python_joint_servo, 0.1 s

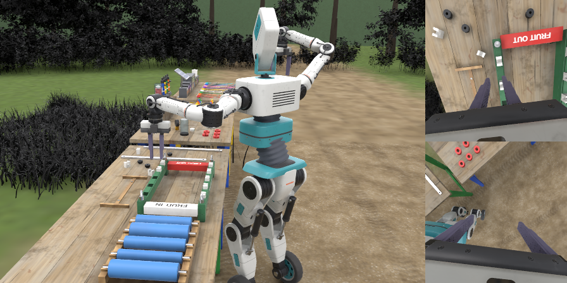R joints 9 130 19 97 -45 108 -162, 309 -403 427, 0 0 -100, 0 -100 0, 128. L joints 94 126 -89 111 89 -96 -58, 167 599 133, 0 0 -100, -69 -73 0, 34. Torso joints 371. Base. Camera -1280 1467 721, 73 -61 -29, -64 -77 1
right.servo_j([0.152, 2.265, 0.325, 1.685, -0.785, 1.887, -2.832])
right.gripper.move(0.128)
left.servo_j([1.649, 2.200, -1.547, 1.941, 1.560, -1.669, -1.018])
left.gripper.move(0.034)
torso.move(0.371)
base.move(0.000, 0.000, 0.000)

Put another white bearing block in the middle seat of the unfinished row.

left.servo_j([1.656, 2.061, -1.530, 1.924, 1.573, -1.693, -0.878])
